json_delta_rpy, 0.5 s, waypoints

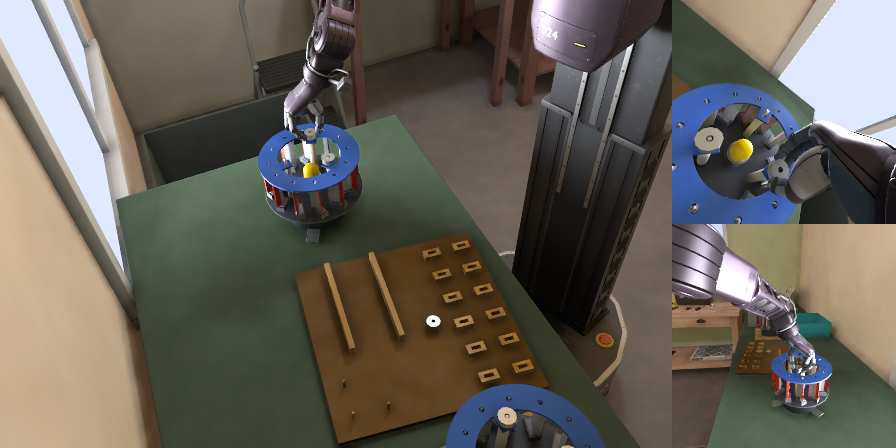R 462 -326 1034, -12 7 -99, 86 -49 -14, 18, tips 13 24 104, 20 55 105, 5 55 105, -9 35 47, -18 35 43. Base. Camera 1038 526 1853, -40 -56 -73, -75 65 -9

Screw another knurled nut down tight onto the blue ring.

{"arm": {"position": {"x": -0.4, "y": -1.1, "z": -1.0}, "rotation": {"roll": -0.3, "pitch": 0.2, "yaw": -65.0}, "grip": 0.04, "thumb": {"thumb_x": 1.1, "thumb_y": 13.2, "thumb_z": -4.1}, "index": {"index_x": -1.3, "index_y": -6.0, "index_z": -1.8}, "middle": {"middle_x": -0.1, "middle_y": -6.7, "middle_z": -3.1}, "ring": {"ring_x": 0.3, "ring_y": -0.2, "ring_z": 0.2}, "little": {"little_x": 0.6, "little_y": -0.8, "little_z": 0.6}}, "base": {"forward": 0.0, "left": 0.1, "turn_left": 0.0}}
